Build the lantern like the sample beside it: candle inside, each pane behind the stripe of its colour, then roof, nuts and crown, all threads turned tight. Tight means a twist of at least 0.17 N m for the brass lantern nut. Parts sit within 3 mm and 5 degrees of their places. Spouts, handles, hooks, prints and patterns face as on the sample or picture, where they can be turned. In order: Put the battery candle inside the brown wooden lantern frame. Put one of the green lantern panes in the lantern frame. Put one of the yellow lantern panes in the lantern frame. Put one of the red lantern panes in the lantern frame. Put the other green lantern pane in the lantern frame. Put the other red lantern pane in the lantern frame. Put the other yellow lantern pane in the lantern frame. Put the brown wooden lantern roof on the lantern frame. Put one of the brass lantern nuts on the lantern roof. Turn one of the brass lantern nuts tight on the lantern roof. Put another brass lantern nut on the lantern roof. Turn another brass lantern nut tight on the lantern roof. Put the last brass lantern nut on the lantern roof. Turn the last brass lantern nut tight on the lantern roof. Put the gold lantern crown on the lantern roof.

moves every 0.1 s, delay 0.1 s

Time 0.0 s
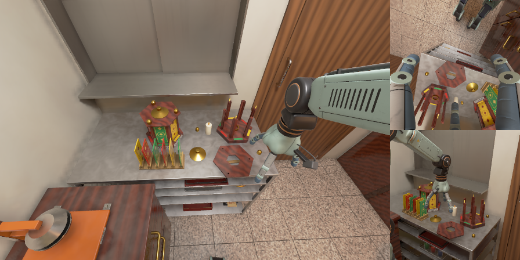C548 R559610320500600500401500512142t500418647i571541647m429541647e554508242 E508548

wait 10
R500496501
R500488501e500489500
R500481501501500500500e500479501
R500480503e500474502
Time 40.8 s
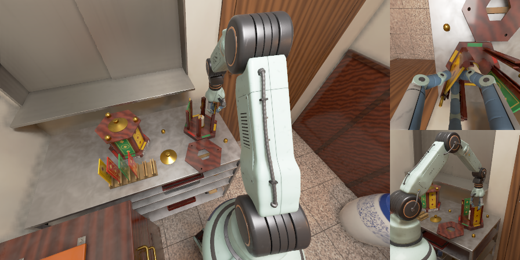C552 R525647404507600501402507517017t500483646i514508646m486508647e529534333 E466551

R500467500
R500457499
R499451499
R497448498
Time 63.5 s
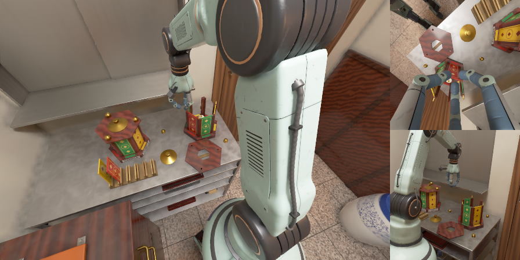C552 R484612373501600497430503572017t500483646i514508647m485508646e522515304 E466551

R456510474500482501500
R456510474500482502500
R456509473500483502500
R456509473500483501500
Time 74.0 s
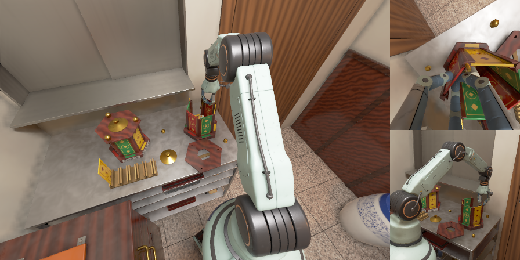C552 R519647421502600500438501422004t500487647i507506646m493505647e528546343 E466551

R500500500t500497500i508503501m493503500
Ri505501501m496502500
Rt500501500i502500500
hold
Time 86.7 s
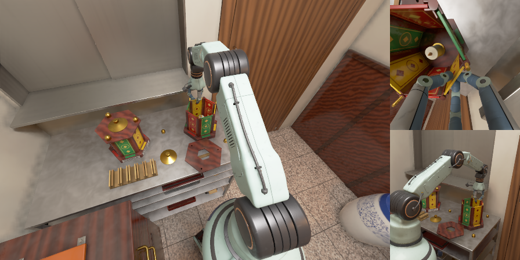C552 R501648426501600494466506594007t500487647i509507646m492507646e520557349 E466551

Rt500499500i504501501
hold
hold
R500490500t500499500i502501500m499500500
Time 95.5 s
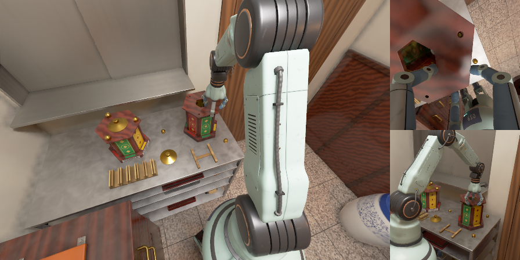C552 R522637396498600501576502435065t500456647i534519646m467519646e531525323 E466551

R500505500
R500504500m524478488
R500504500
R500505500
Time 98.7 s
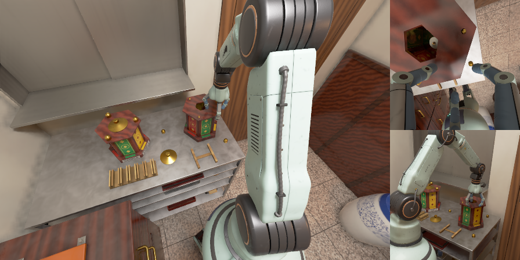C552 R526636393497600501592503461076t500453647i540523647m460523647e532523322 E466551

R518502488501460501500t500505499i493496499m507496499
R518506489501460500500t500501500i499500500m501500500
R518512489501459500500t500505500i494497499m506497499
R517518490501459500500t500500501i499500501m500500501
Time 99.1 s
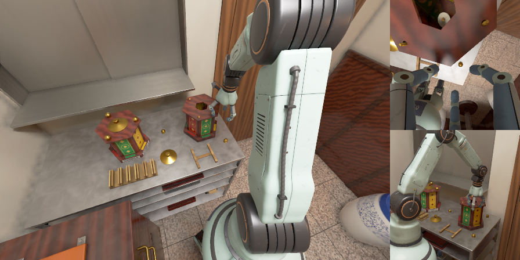C552 R534638388496600501598504520066t500457646i535520646m465520646e536521319 E466551

R517522491502460500500t500504501i498499501m502499501
R516526492502460500500t500506499i493496499m507496499
R515529492502459499500t500502500i499499500m501499500
R513530494502459499500t500505499i495497499m505497499
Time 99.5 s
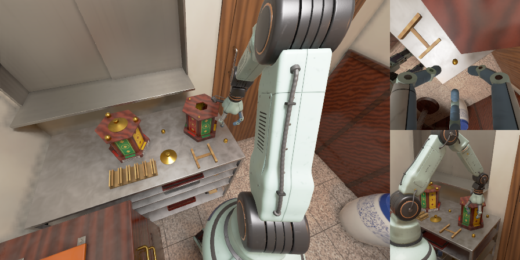C552 R541648384495600501569503573055t500462646i530517646m470517646e539523322 E466551

R510529495501460499500t500512497i487492496m513493496
R507530496501459499500t500504500i496498500m504498500
R503531498501458498500t500502501
R499530499501459498500t500502500i497499500m503498500
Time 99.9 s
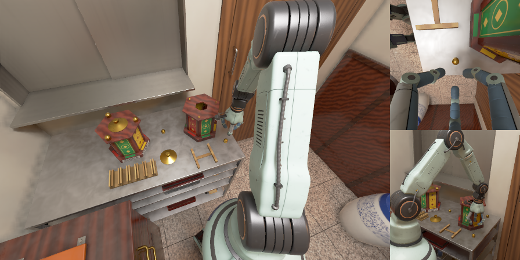C552 R545661382497600500514501599040t500469645i523513645m477514645e541528329 E466551

R497530500501461498500t500499501i501501501m499501501
R498528500501464499500t500504499i495497499m505497499
R498524500500473499500t500499501i501501501m499501501
R499520500500484499500t500503499i496497499m504498499
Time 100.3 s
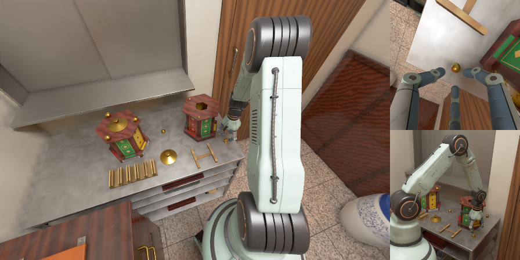C552 R545674382499600500460500591037t500471646i522513646m478513645e540536336 E466551

R499513500500492499500t500499501i502501501m498501501
Rt500503499i497498499m503498499
Rt500501501i503502501m497501501
hold
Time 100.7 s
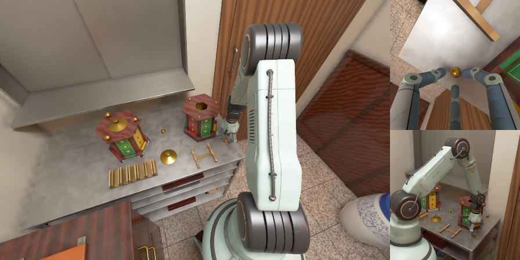C552 R544679382500600500450500586035t500472646i521512646m479512646e540540340 E466551

hold
hold
R500508502t500502499i498499499m502499499
R500515503t500506498i493496498m507496498
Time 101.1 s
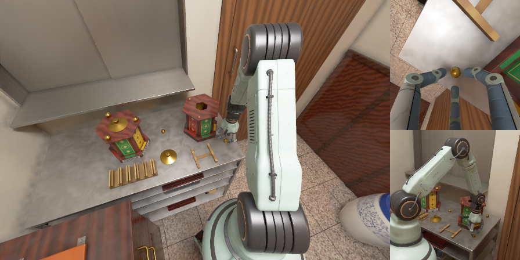C552 R544679382500600500450500587039t500472647i524514646m476514646e540540340 E466551

R500517503t500511500i491495500m509495500
R500515502501500501500t500503499i497498499m503498499
R500509500t500508497i490494496m510494496
Rt500498501i497498501m503499501
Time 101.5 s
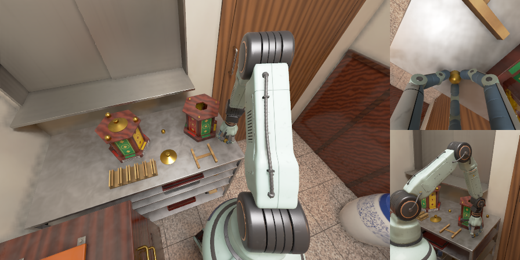C552 R544686383499600500450500587023t500480645i517510645m483510645e540545344 E466551

Rt500498501i501501501m499501501
Rt500505498i494497497m506497497
Rt500512495i487492492m513492492
Rt500514493i484491490m516491490
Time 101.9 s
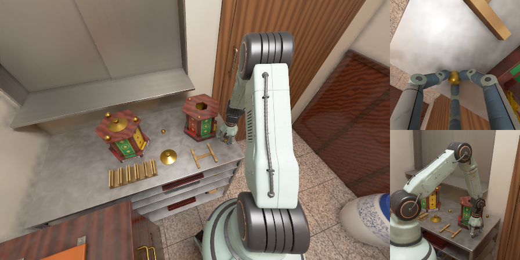C552 R544686383499600500450499587020t500481645i515509645m485509645e540545344 E466551

Rt500512494m515491491
R500500500
R500499500500499500500i486491492m514491492
R500490500500496500500
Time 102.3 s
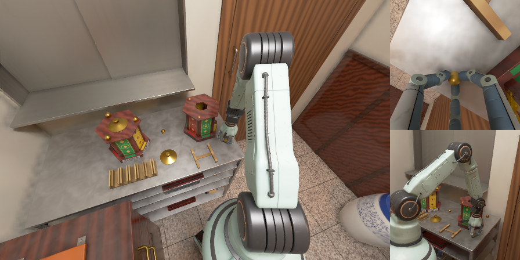C552 R544686383499600500450499587018t500482645i514509644m486508644e540545344 E466551

R499479499500491500500
R498469498501481500500
R497463497501472499500
R497459496500467499500
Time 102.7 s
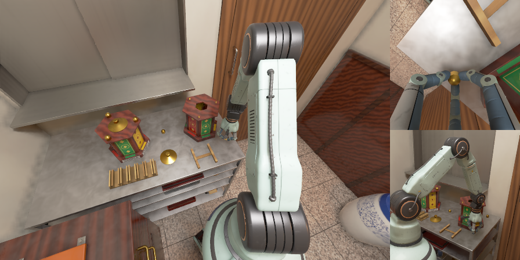C552 R544678382499600501437499578018t500482645i514508644m486508644e540539339 E466551

R496458496500465500500
R495458497500464500500
R493459498500462499500
R489463499500462499500
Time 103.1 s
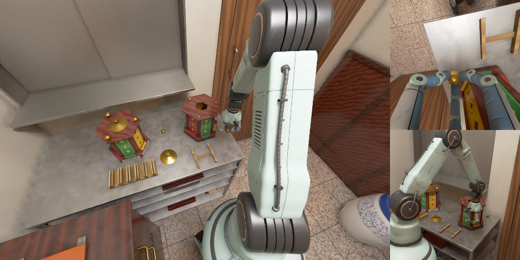C552 R542657381500600502404499529018t500482645i514508644m486508644e538527327 E466551

R485467501500461500500
R482473502500461500500
R478476503500461499500
R474479504500460499500
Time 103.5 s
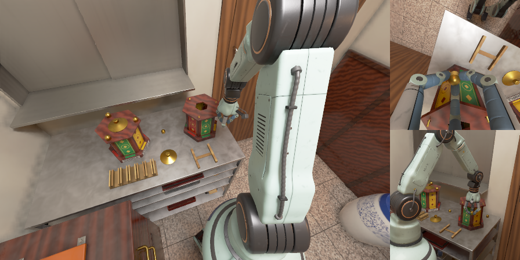C552 R536645381499600502402500479018t500482645i514508644m486508644e536521318 E466551

R472483505500460500500
R471487506499461500500
R469488507499461500500
R468488507500461500500
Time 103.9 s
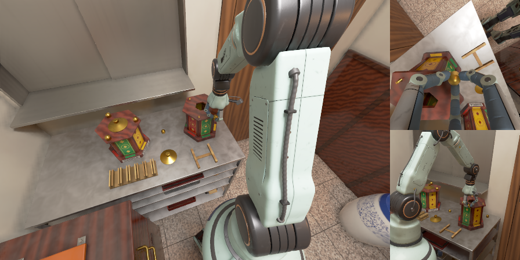C552 R522637383500600501436501423018t500482645i514508644m486508644e531519315 E466551

R468488506500461500500
R470489506499463500500
R473492506499467500500
R480497504500476500500
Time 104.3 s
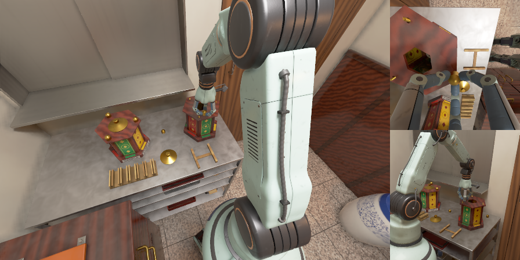C552 R509632386500600500488500401018t500482645i514508644m486508644e527520315 E466551

R488500502500485501500
R494501501500492501500
hold
hold
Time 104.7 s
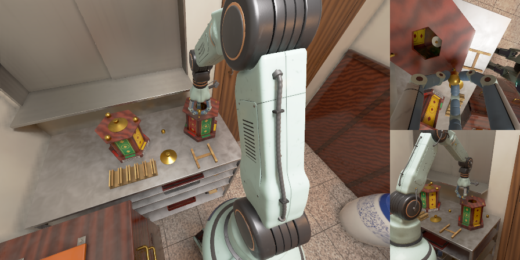C552 R504631387500600500509500400018t500482645i514508644m486508644e524521316 E466551

hold
R501501500
R500503500
R500505500
R500506500
R500506499t500512494i487491492m513491492
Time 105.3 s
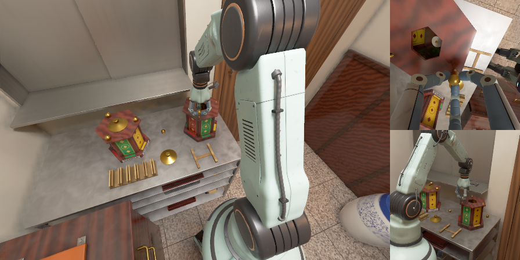C552 R504633387499600500509500400018t500482645i514508644m486508644e524522317 E466551

R500505499
R500505500
R500505500
R500505500
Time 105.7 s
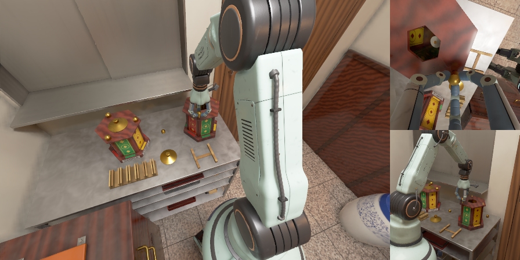C552 R504635387499600500509500400018t500482645i514508644m486508644e524522318 E466551

R500506500
R500506500
R500505500
R500504500
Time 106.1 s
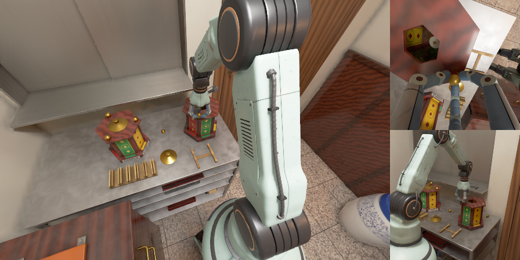C552 R504638386500600500509500400018t500482645i514508644m486508644e524523319 E466551

hold
hold
R500500500500513499500t500511495i488491493m512492493
R500500500500528499500i489491494
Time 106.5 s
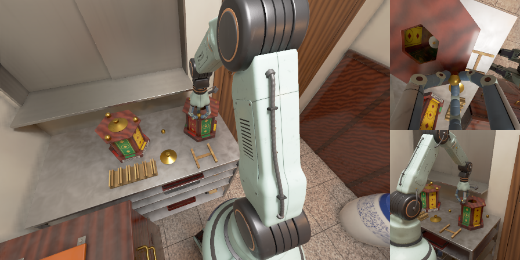C552 R504639387500600500509500400018t500482645i514509644m486509644e523523320 E466551

R500500500500541500500t500510495i490492494m511492494
R500500500500550500500m510492494
R501501500500554500500
R501501500500556500500i490493494
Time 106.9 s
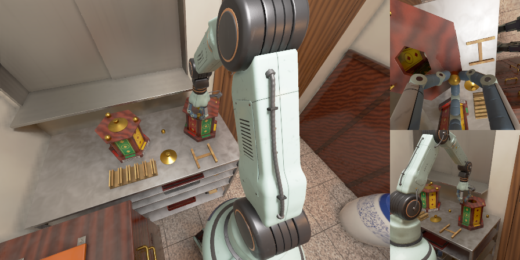C552 R504638386500600500454500411018t500482645i514508644m486509644e523523319 E466551

R501500500500555500500
R501500500500555500500
R501501500500555500500
R501500499500555500500t500509496i491493495
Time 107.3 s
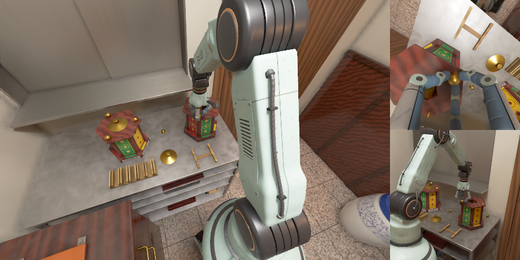C552 R504639387500600500403500475018t500482644i514509644m486509644e523523319 E466551

R501500499500556500500
R501501499500556500500
R501500499500555500500
R500500499500555500500
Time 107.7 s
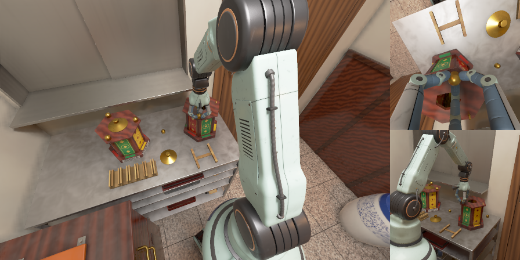C552 R504639387500600500416500555018t500482644i514509644m486509644e523523319 E466551

R500501499500555500500
R500500499500555501500
R500500499500556501500
R500500499500556500500
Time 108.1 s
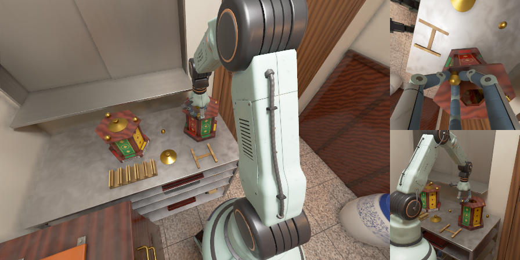C552 R504639387500600500473500596018t500482644i514509644m486509644e523524320 E466551

R500500499500556500500
R500500499500555500500
R500500499500556500500
R499500499500556500500
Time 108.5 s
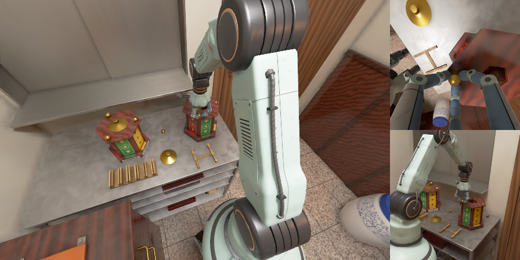C552 R504639387500600500562500579018t500482645i514509644m486509644e523524320 E466551

R499500499500555500500
R499500499500556500500
R499500499500555500500
R499500500500555500500
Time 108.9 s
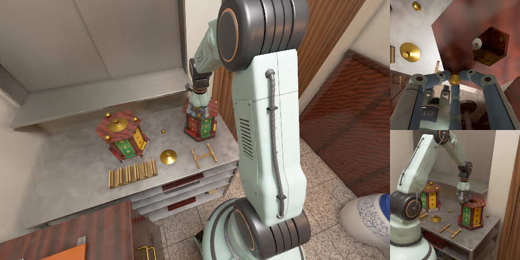C552 R504639387500600500600500506018t500482645i514509644m486509644e523524320 E466551

R499500500500556500500i489493494m509491494
R500501500500553500500t500507497i492495496m507493496
R500501500500544500500t500502499i497498499m502498499
R500500500500531500500t500499500i501500500m499501500
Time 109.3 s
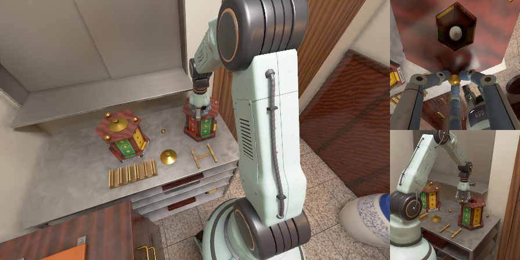C552 R504639387500600500573500431018t500482645i514509644m486509644e523524320 E466551

R500499500500506500500t500497500i503502500m498502500
R500499500500479500500t500495500i504503500m496502500
R500499500500458500500t500493501i507504501m493503501
R500499500500446500500t500495501m493503501
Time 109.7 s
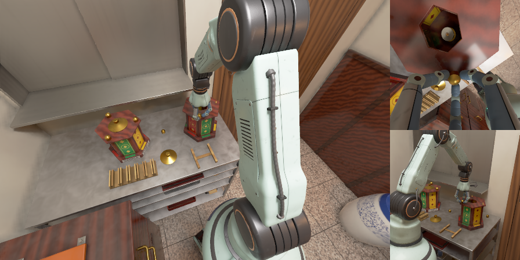C552 R504638386500600500564500423025t500478645i517510645m484511645e523523319 E466551

R500500500500442500500t500497501i505502501m495502501
R499500500500441500500m497501501
R500500500500441500500t500499501i502501501
R500500500500442500500
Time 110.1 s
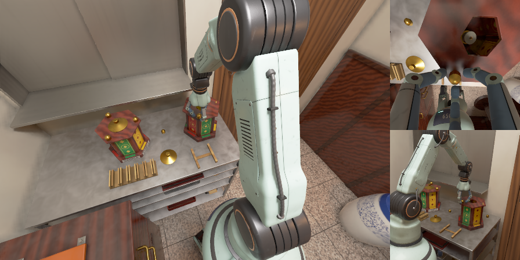C552 R504638386500600500600500498037t500473646i523513646m477514646e523523319 E466551

R500500500500441500500
R500500500500440500500
R500500500500441500500
R500500500500442500500
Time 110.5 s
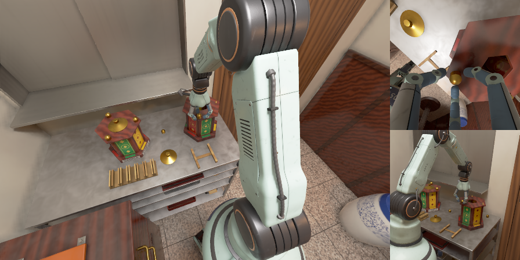C552 R504638386500600500565499576039t500472647i524514647m476514646e523523319 E466551

R500500500500441500500
R500500500499441500500
R500500500499440500500
R500500501500440500500
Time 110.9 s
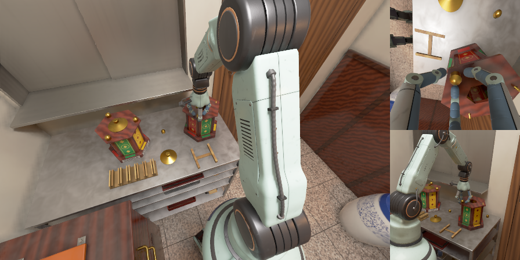C552 R504638386500600500484500599039t500472647i524514647m476514646e523523319 E466551

R500499500500440500500
R500499500500441500500
R500500500500441500500
R500500500500442500500
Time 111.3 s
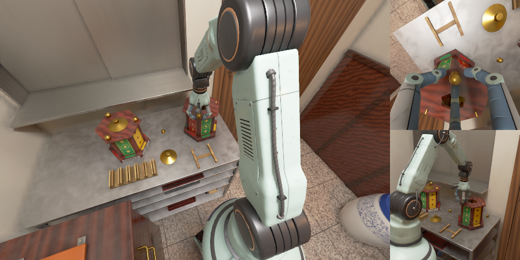C552 R504638386500600500413500548039t500472647i524514647m476514646e523523319 E466551

R500500500500441500500
R500500500500441500500t500501500i499500500
R500500500500440500500t500505499i495497499m504497499
R500500500500441500500t500503500i497498500m502499500
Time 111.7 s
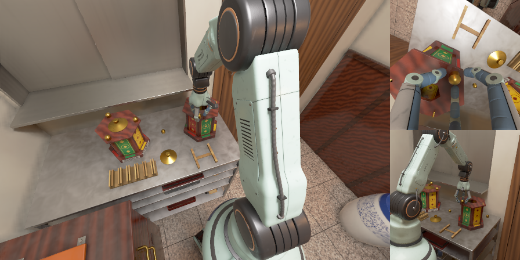C552 R504638386500600500407500463039t500473647i524514647m476514646e524523319 E466551

R500500500500441500500t500504499i495497499m505497499
R500500500500442500500t500504501i497498501m503499501
R500501500500452500500t500504501i497498501m503499501
R500502500500464500500t500504500i496498500m503498500
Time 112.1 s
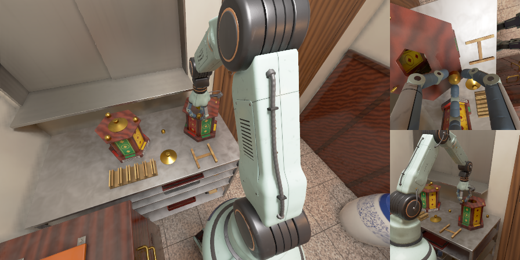C552 R504638387500600500469500405029t500478646i519511646m481511646e523523319 E466551

R500501500500480500500t500504500i495498500m504497500
R500500500501494500500t500503499i497498499m503498499
Rt500507497i492495496m507496497
R499500500500500500500t500510495i489493493m510494494
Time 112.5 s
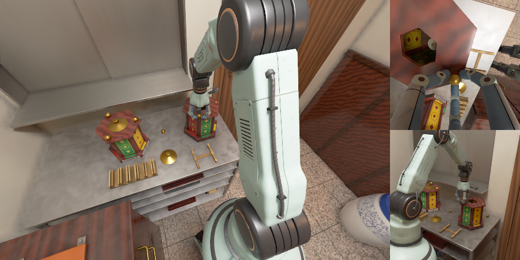C552 R504638387500600500502500400022t500481647i516510647m484509647e523523319 E466551

Ri490494494
hold
R500499499500503500500t500510495i488492493m511494494
R500499499500514500500t500511494i486491492m512493493
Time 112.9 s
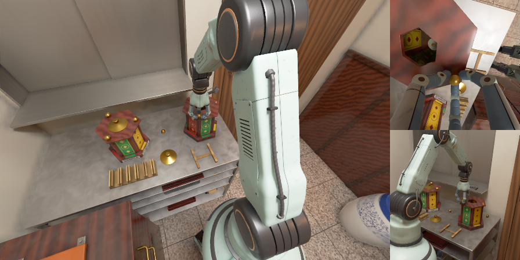C552 R504639387500600500502500400019t500483646i515509646m485509645e523523319 E466551

R499499499500527500500t500512494m513492493
R499499499500542500500t500510496i488494494m510493495
R500499499500553500500t500509496i489495494m507494496
R500499500500558500500t500511496i487494494m509493495
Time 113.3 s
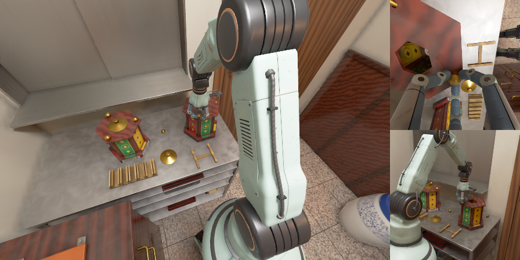C552 R504639386500600500464500407019t500482646i516508646m486509645e523523319 E466551

R500499500500559500500t500512495i486493493m511492494
R500499500500560500500t500513494i485493492m512492493
R500499499500560500500m512491493
R500499499500559500500t500512494
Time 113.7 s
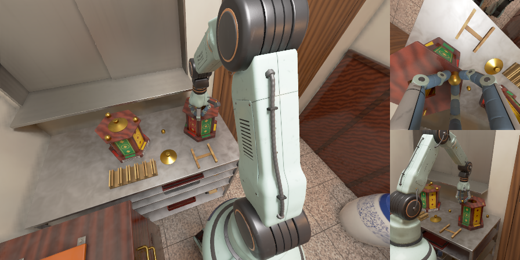C552 R504639386500600500410500457018t500483646i515508646m485509645e523523319 E466551

R500499500500559500500
R500499500500560500500
R500499499500560500500
R500499499500559500500
